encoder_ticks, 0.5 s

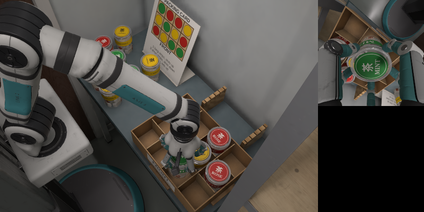R joints 42 13 121 0 46 -117, 381 -293 258, 0 0 -100, 26 96 0, 83, tips 0 -49 146, 47 -15 146, 29 40 147, -29 40 146, -47 -15 146. Torso joints 799. Base. Camera 121 -552 1155, 30 43 -85, 80 -60 -2
2531,2193,3426,2047,2574,716,83,0,-49,146,47,-15,146,29,40,147,-29,40,146,-47,-15,146,799,0,0,2048

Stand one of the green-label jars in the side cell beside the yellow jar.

2531,2304,3445,2046,2444,717,68,0,-38,144,32,-10,143,19,27,143,-20,27,143,-32,-10,143,799,0,0,2048
